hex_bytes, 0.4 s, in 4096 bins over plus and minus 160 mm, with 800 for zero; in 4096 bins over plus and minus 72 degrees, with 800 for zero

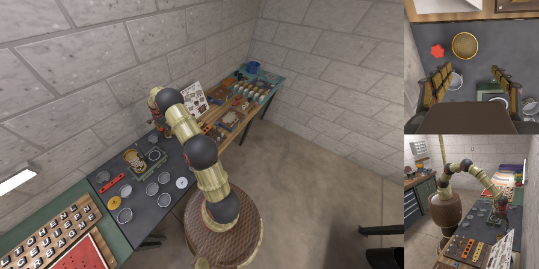R -309 845 697, 0 100 -1, 76 -1 -64, 96. Base. Camera 961, 0 79 62, 100 0 0

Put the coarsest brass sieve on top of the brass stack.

9E47659E680080080045E800800800
